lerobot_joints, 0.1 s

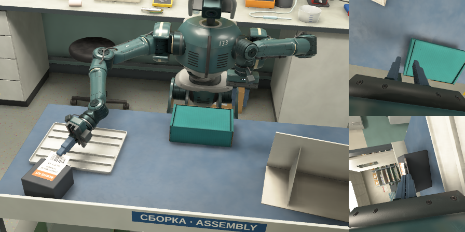R joints 94 45 -106 59 -152 40 -13, 751 -476 88, 84 -44 -33, -32 9 -94, 0. L joints 120 29 -98 86 -69 96 -124, 487 122 172, 9 0 -100, -3 -100 0, 30. Torso joints 264. Base. Camera 1801 -38 1013, -82 -5 -57, -8 100 3
{"right_j1.pos": 94.3, "right_j2.pos": 44.7, "right_j3.pos": -105.5, "right_j4.pos": 58.8, "right_j5.pos": -151.7, "right_j6.pos": 40.4, "right_j7.pos": -12.9, "right_grip.pos": 0, "left_j1.pos": 120.0, "left_j2.pos": 28.9, "left_j3.pos": -98.0, "left_j4.pos": 86.4, "left_j5.pos": -68.7, "left_j6.pos": 95.5, "left_j7.pos": -124.4, "left_grip.pos": 27, "t1.pos": 263.5, "forward.pos": 0.0, "left.pos": 0.0, "turn_left.pos": 0.0}

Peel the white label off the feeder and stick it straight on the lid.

{"right_j1.pos": 96.5, "right_j2.pos": 45.1, "right_j3.pos": -105.4, "right_j4.pos": 59.7, "right_j5.pos": -148.2, "right_j6.pos": 41.7, "right_j7.pos": -16.7, "right_grip.pos": 0, "left_j1.pos": 120.1, "left_j2.pos": 29.0, "left_j3.pos": -97.9, "left_j4.pos": 86.5, "left_j5.pos": -68.7, "left_j6.pos": 95.6, "left_j7.pos": -124.4, "left_grip.pos": 27, "t1.pos": 263.4, "forward.pos": 0.0, "left.pos": 0.0, "turn_left.pos": 0.0}
